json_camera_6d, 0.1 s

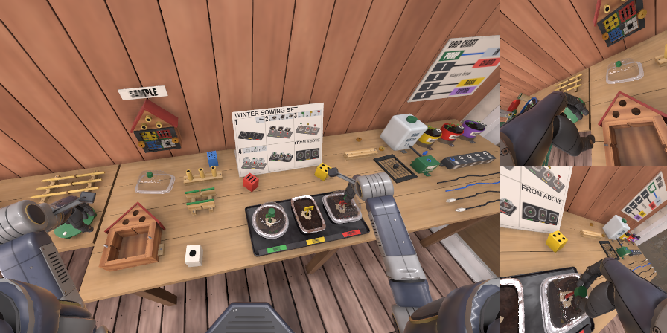R 363 112 711, -1 66 75, 56 -62 55, 16, tips 15 31 124, 24 60 125, 7 63 125, -10 42 56, -22 41 51. L -481 163 570, 0 66 75, 56 62 -54, 38, tips 15 -20 124, 23 -73 126, 6 -73 125, -10 -40 66, -21 -39 60. Base. Head 0 49. Camera 1548, 0 -66 -75
{"right": {"position": [0.363, 0.112, 0.711], "rotation": [-0.830, -0.423, 0.364, 0.557, -0.620, 0.552], "gripper": 0.016, "thumb": [0.015, 0.031, 0.124], "index": [0.024, 0.060, 0.125], "middle": [0.007, 0.063, 0.125], "ring": [-0.010, 0.042, 0.056], "little": [-0.022, 0.041, 0.051]}, "left": {"position": [-0.481, 0.163, 0.570], "rotation": [0.827, -0.422, 0.372, 0.563, 0.622, -0.545], "gripper": 0.038, "thumb": [0.015, -0.020, 0.124], "index": [0.023, -0.073, 0.126], "middle": [0.006, -0.073, 0.125], "ring": [-0.010, -0.040, 0.066], "little": [-0.021, -0.039, 0.060]}, "base": [0.000, 0.000, 0.000], "head": [-0.001, 0.849]}

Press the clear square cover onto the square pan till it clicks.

{"right": {"position": [0.363, 0.112, 0.711], "rotation": [-0.830, -0.423, 0.364, 0.557, -0.620, 0.552], "gripper": 0.014, "thumb": [0.014, 0.030, 0.124], "index": [0.024, 0.061, 0.125], "middle": [0.007, 0.064, 0.125], "ring": [-0.010, 0.042, 0.056], "little": [-0.021, 0.040, 0.052]}, "left": {"position": [-0.475, 0.139, 0.602], "rotation": [0.858, -0.385, 0.341, 0.514, 0.644, -0.566], "gripper": 0.038, "thumb": [0.015, -0.020, 0.124], "index": [0.023, -0.073, 0.126], "middle": [0.006, -0.073, 0.125], "ring": [-0.010, -0.040, 0.066], "little": [-0.021, -0.039, 0.060]}, "base": [0.000, 0.000, 0.000], "head": [-0.001, 0.849]}
